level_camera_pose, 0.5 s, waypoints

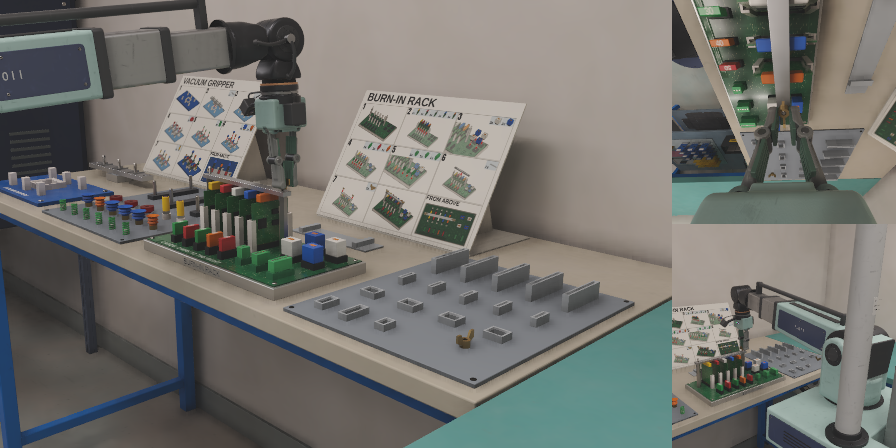R -86 244 1264, 5 100 -5, 73 0 69, 13. Base. Camera 390, 0 25 97, 100 0 0
R478561566505600495573500569013 B500500500

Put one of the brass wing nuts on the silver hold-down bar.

R478562566505600494597497525000
